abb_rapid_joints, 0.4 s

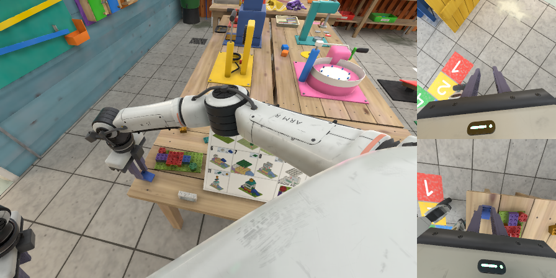R joints 75 -4 -97 50 -99 76 10, 524 34 55, 1 0 -100, 73 -68 1, 24. L joints 31 50 -46 116 41 -115 -43, 373 355 89, -2 39 -92, 100 4 0, 37. Torso joints 388. Base. Head -29 50. Camera 137 -37 612, 56 -31 -77, -48 -88 0
T_ROB_R: MoveAbsJ [74.8,-4.4,-97.0,50.4,-98.7,75.8,9.7], vmax, fine, tool0;
T_ROB_R: g_MoveTo 24.3;
T_ROB_L: MoveAbsJ [30.9,50.2,-46.5,115.7,40.9,-115.0,-42.7], vmax, fine, tool0;
T_ROB_L: g_MoveTo 37.2;
Set_torso [388.1];
Set_base [0.0,0.0,0.0];
Set_head [-28.7,50.2];

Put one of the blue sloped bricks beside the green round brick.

T_ROB_R: MoveAbsJ [78.3,15.4,-96.7,72.9,-98.1,77.4,7.6], vmax, fine, tool0;
T_ROB_R: g_MoveTo 0.0;
Set_base [-0.2,0.0,0.0];
